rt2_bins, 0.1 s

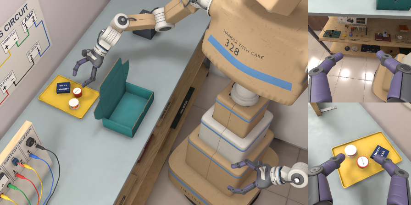R 450 -568 115, 75 -14 -64, -18 -98 0, 60, tips 0 -38 146, 0 38 146. L 378 197 127, 38 -74 -56, -89 -46 0, 70, tips 0 43 146, 0 -43 146. Base. Camera 976 369 1383, -42 -39 -82, -68 73 0

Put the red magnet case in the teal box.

0 129 127 122 128 128 131 134 128 128 128 128 128 128 128 128 128 128 128 128 113 128 128 128 128 128 128 128 128 128
